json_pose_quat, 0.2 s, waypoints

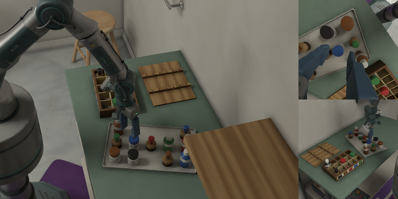R 441 -284 119, 0 1 -100, -19 98 1, 52. Base. Camera -156 -1238 1432, 42 56 -72, 82 -57 4
{"arm": {"position": [0.441, -0.284, 0.119], "rotation": [0.001, -0.097, 0.995, 0.004], "gripper": 0.052}, "base": [0.000, 0.000, 0.000]}

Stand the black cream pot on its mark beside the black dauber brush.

{"arm": {"position": [0.417, -0.350, 0.087], "rotation": [-0.003, -0.075, 0.997, 0.000]}, "base": [0.000, -0.001, 0.001]}
